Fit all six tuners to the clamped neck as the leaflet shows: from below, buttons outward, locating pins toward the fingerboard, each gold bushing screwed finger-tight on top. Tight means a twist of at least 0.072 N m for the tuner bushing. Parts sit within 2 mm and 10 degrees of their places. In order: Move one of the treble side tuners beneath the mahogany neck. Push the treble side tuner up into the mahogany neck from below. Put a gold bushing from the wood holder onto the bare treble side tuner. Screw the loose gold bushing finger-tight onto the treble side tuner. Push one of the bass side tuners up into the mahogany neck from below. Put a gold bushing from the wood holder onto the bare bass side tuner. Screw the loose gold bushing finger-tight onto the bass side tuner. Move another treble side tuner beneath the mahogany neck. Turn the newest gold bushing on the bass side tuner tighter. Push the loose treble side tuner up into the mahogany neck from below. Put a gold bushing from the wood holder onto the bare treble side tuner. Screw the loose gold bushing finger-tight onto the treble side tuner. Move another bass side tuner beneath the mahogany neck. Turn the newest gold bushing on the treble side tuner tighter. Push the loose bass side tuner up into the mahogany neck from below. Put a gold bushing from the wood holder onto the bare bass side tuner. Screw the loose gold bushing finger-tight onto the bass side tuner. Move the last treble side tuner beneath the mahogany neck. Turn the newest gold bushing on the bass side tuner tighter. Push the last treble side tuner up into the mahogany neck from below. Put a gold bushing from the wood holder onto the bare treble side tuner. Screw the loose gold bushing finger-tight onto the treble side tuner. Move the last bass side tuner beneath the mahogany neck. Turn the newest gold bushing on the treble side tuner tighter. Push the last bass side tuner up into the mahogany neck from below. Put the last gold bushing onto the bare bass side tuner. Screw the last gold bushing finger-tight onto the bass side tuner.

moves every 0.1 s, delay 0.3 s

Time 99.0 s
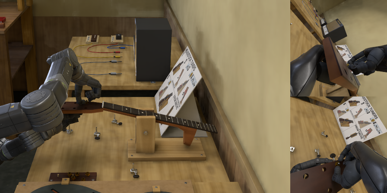C523 R444667627500600499559501581006t517532607i518562608m507544574r490541565l478539559e425629531 L441672628596474511511501401004t516467624i516440625m507455562r490457556l478458551e350727642

R498499502501444501500
R498499502501442500500
R497499502500443500500t500503500i500498500
R497499501500449500500t500505500i500495500e486493556
R497500501500456500500
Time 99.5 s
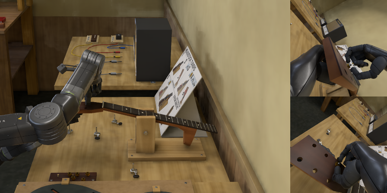C523 R444667628500600500463500593006t517532607i518562608m507544574r490540566l478539559e428643540 L441672628596474511511501401004t516467624i516440625m507455562r490457556l478458551e351727642

R498499500500462499500t500498500i500495500
R497500501499475499500t500499499i500498499
R498499500499489499500t501502498i501497498m500500499r500500499l501500499
Rt501505498i501497498m500500498r500500498
Rm500500497r500500497l500500498
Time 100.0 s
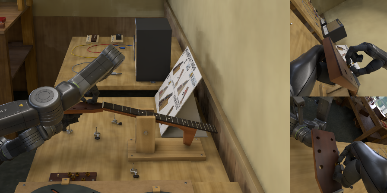C523 R444667629499600501413499549002t517533607i518558608m507544574r490540566l478539559e421640561 L441672628596474511511501401004t516467624i516440625m507455562r490457556l478458551e350727642

Ri500496498
R498500499499502499500t500504498i500495497m500500498r500501498l500501498
R499500499500512499500t500505498i501494497e511503478
R499500499500525500500t500506498i501493497m500500498r500501498
R500499498501534500500
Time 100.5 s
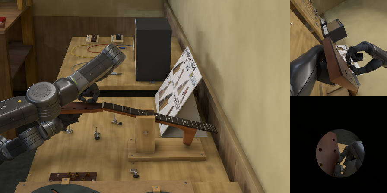C523 R444667629500600500411500546001t518534606i518557607m507544571r490540563l478539557e419639566 L441672628596474511511501401004t516467624i516440625m507455562r490457556l478458551e350727642

R500500499500536500500t501507497i502492496l500500499
R500500499500536500500e511504457
R500500499500536500500t502508496i502491495m500500499r500500499l500500499
R499500498501536500500t501509495m500500498
R499500498501536500500t501510495i501490494r500500499l500500499
